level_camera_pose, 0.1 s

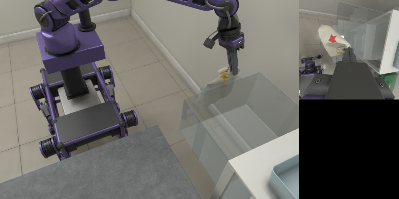R 295 556 647, 30 94 -13, 37 -24 -90, 2. Camera 1516, 0 74 68, 100 0 0
R574639412530594487537476410002

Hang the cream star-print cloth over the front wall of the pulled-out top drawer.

R576643405534593486536473410005
